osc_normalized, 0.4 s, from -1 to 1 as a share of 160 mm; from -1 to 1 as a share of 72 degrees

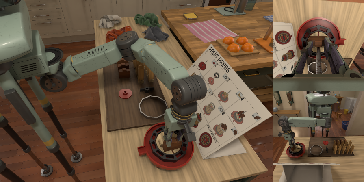R 563 -458 128, 0 0 -100, -98 19 0, 35. Base. Camera 301 -699 702, 30 64 -71, 91 -42 0

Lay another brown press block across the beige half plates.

[0.034, 0.249, 0.086, 0.000, 0.000, 0.007, 0.41, 0.000, 0.000, 0.000]
